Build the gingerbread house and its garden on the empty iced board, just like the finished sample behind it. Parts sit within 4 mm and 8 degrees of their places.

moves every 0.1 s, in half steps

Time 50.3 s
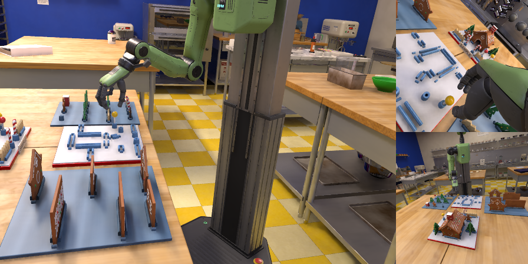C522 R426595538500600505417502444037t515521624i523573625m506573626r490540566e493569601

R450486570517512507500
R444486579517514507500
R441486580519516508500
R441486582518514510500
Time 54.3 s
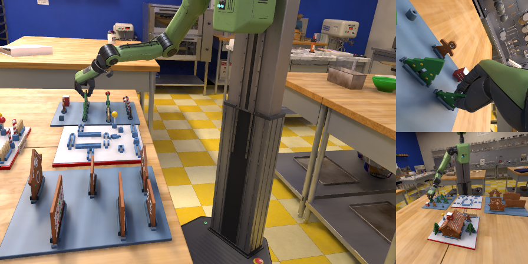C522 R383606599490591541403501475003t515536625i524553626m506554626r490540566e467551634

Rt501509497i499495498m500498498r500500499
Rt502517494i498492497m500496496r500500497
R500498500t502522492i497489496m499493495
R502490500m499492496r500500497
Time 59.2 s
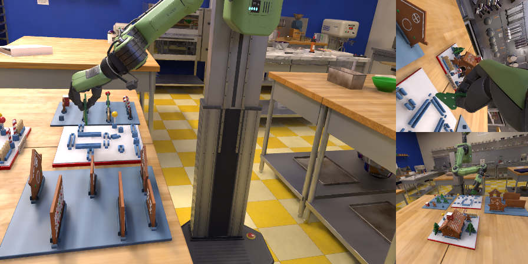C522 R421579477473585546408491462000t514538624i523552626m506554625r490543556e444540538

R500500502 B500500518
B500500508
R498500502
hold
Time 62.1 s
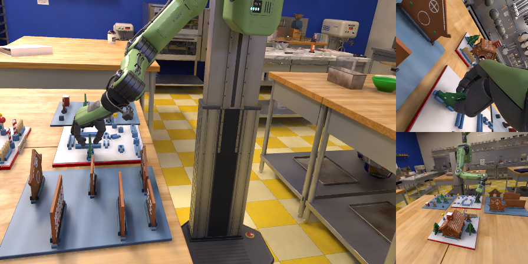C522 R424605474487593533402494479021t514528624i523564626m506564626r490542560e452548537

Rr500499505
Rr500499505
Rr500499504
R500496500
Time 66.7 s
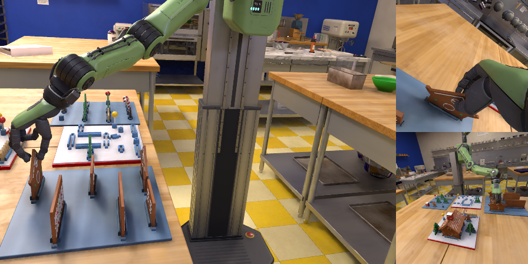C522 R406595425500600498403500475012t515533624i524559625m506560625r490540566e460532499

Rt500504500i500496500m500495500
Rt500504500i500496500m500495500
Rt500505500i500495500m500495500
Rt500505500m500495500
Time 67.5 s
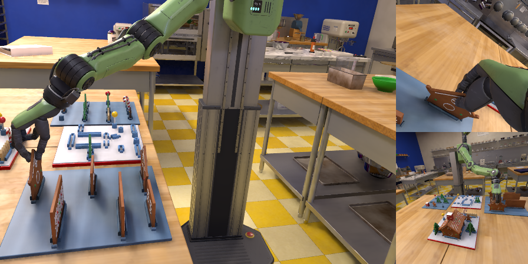C522 R406595425500600498403500475001t515538624i524555625m506554625r490540564e460532499

R502498500t502519492r500500497
R502486498i498490496m499490495r500500497
R503474496502500500500
R509462498504500503500r500500497
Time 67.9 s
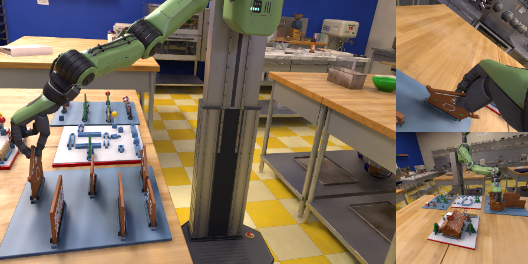C522 R406591424500600499403500475001t515538624i524554625m505554625r490540561e459532499

R519452498506498503500
R539442499507494505500r500501497
R557434501507488507500
R574436506507484507500
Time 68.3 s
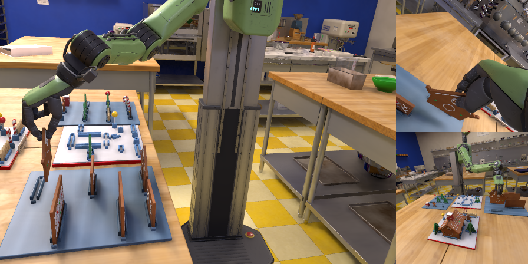C522 R416579425495600503405496469001t515538624i524554625m505554625r490541558e458535503

R584440510507482505500r500501498
R595458513505478505500
R605474516502474502500
R610484520500472500500
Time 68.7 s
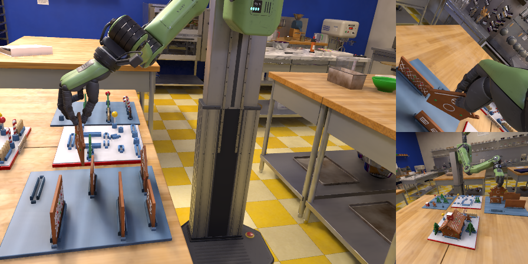C522 R436570428491599504412494453001t515538624i524554625m505554625r490542556e459541510

R612488522498470500500
R610492522498470498500
R604498520499472496500
R582502516499476496500
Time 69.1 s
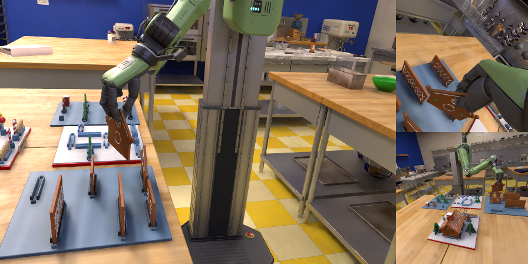C522 R458569433492600500424494436001t515538624i524554625m505554625r490542556e463548516

R557504509499484496500
R530504504499492496500
hold
hold
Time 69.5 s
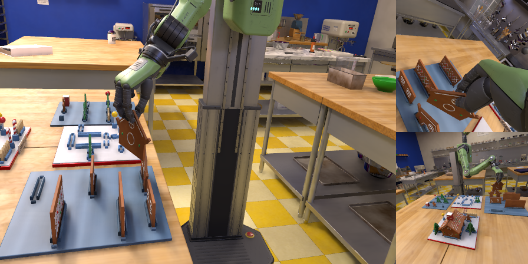C522 R463569434493600499427495432001t515538624i524554625m505554625r490542556e465551518

R502500498
Rt501519493r500501500
hold
B500500497
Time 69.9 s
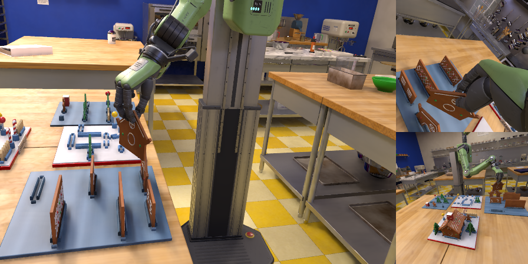C522 R463569434494600499427495432001t514538624i524554625m505554625r490543556e466551518

B500500487
B500500472
R498498502500500500500 B500500457
R495498503 B500500445
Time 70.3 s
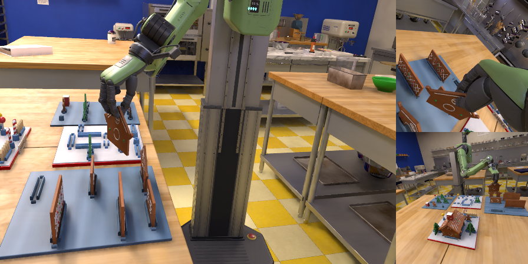C522 R450569442493600500421495439001t514538624i524554625m505554625r490543556e462551524

R497500504 B500500436
B500500430
R502500500500500500500 B500500426
B500500427
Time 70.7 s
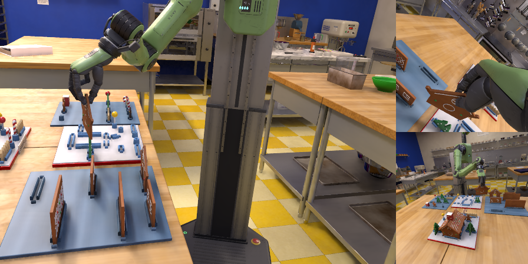C522 R424570466493600502410495457001t514538624i524554625m505554625r490543556e452551542

R500498502 B500500430
B500500436
R500498500 B500500444
R502498498 B500500456
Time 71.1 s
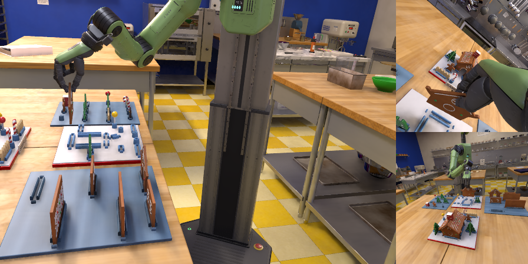C522 R405569490494600503403495475001t514538624i524554625m505554625r490543556e448551561

B500500470
B500500485
R503500496
hold
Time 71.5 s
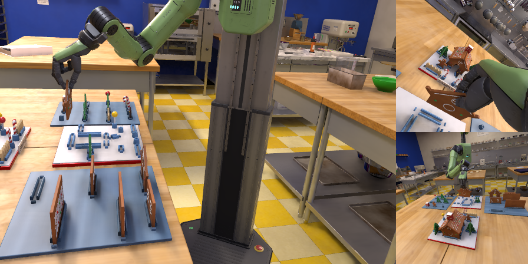C522 R403569496494600503402495478001t514538624i524554625m505554625r490543556e447551567

hold
hold
hold
R500516500498500500500
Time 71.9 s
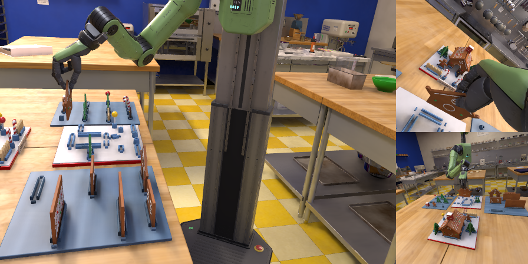C522 R403570496494600503403495478001t514538624i524554625m505554625r490543556e447551567

R500538500
R502560502496498497500
R500574502494498497500
R500570502494498497500
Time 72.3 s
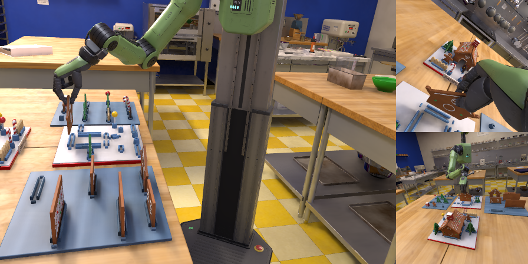C522 R402583496496600500403496477001t514538624i524554625m505554625r490543556e450554570

R500558502494498497500
R500540502496498499500
R500526500
R500520500498500500500
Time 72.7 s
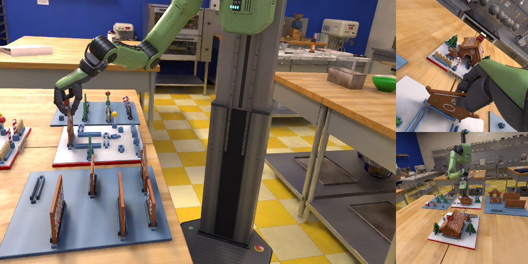C522 R402591496497600497403497476001t514538624i524554625m505554625r490543556e452555573

R500518502498500500500
hold
hold
Rt500519493i497490496
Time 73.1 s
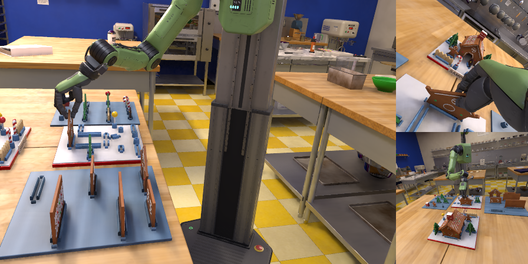C522 R402593496498600497403497476001t514538624i524554625m505554625r490543556e453556574

hold
R500500498t500514495i498492497m500493496
Rt501505498i500498499m500497499
R502500500t501499500i501501500m500501500
Rt501498500i501502500m500502500
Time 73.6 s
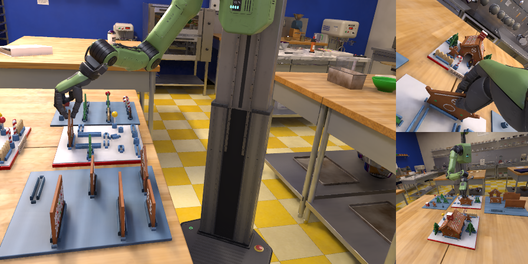C522 R402593496498600496403497476004t514536624i523555625m505555625r490543556e453556574

Rt500497500i501503500m500504500
Rt500496500i500504500m500504500
Rt500493500i500509500m500508500r500498504
Rt501494500m501507500r500499505
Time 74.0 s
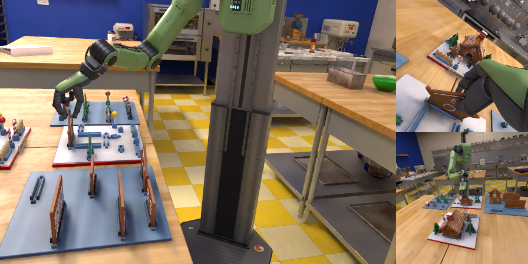C522 R402593496498600496403497476016t514531624i524562625m505562625r490542558e453556574

Rr500499505
Rr500499506
R500496500
R500482498r500499504
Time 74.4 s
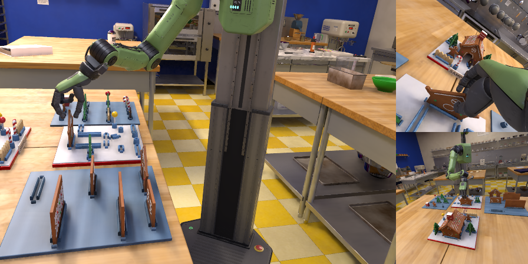C522 R402593496498600497403497476021t515528624i524565625m506565625r490541565e453556574

R500466498502500502500
R504454501503500505500
R509452504505496505500
R518464510509488506500
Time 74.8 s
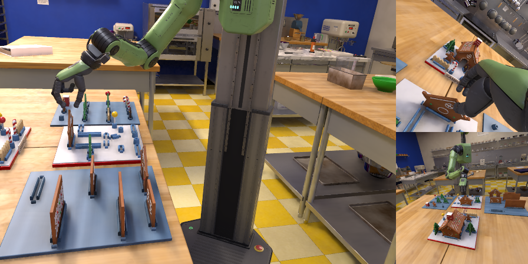C522 R403583497494600499404494474022t515528624i524565625m506565625r490540566e451554573

R528478516513480507500
R533492521515474507500
R535502521515472507500
R528510516513478505500
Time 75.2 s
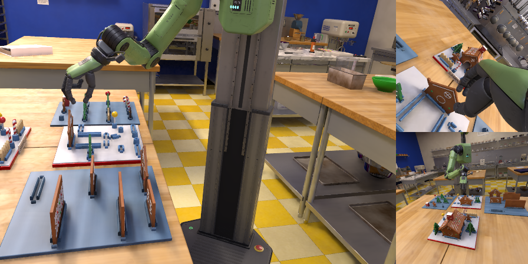C522 R410582501489599508411493456022t515528624i524565625m506565625r490540566e452555578

R520510510510484502500
R511506504
R504504501
hold
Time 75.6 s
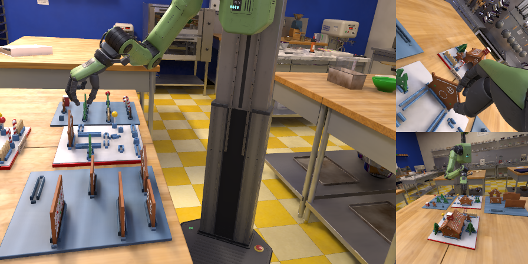C522 R412583503488599511413494451022t515528624i524565625m506565625r490540566e453556580

hold
B500500499
B500500493
B500500482
B500500468
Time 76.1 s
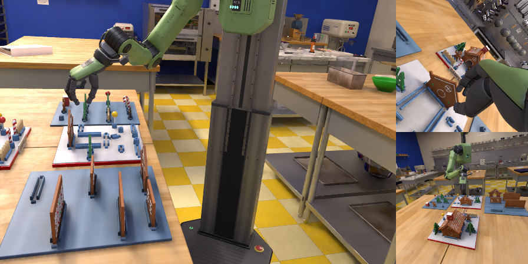C522 R410583505488599511412495453022t515528624i524565625m506565625r490540566e453556582

R499500504 B500500455
B500500445
B500500437
B500500430
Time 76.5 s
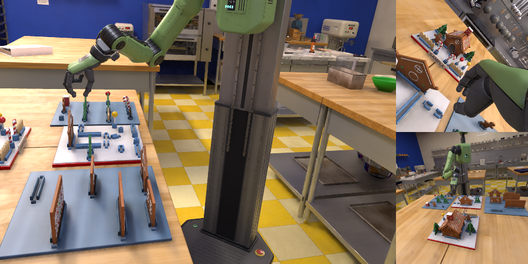C522 R401583528490599513406494468022t515528624i524565625m506565625r490540566e455556597

B500500426
R500500502 B500500423
B500500424
B500500427
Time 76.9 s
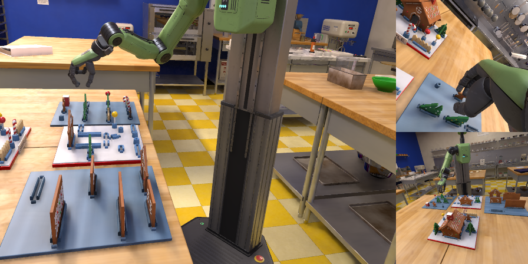C522 R393583562493599515401494490022t515528624i524565625m506565625r490540566e462556617

B500500433
R500498498 B500500440
B500500450
R500498498 B500500461
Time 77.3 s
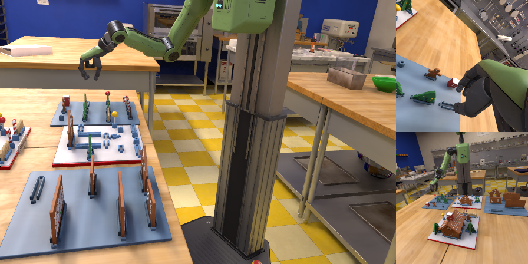C522 R393583590496599516400494508022t515528624i524565625m506565625r490540566e471556632

B500500473
R500500498 B500500487
R499500496 B495500497
B482500501
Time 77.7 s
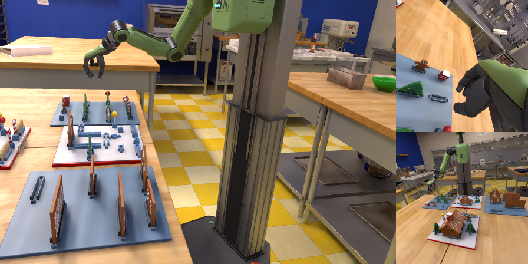C522 R395584598497599516401495513022t515528624i524565625m506565625r490540566e475556636

B466500501
B455500500
B452500500
B457500499
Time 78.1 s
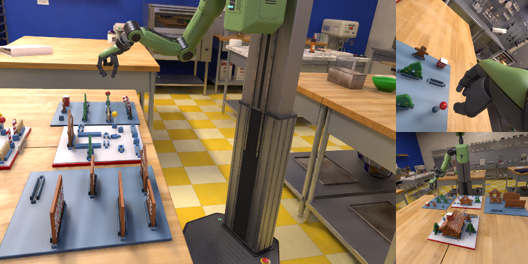C522 R410583608497599516401495513022t515528624i524565625m506565625r490540566e489556645

R496502497 B470500500
B487500501
B499500510
B502500525
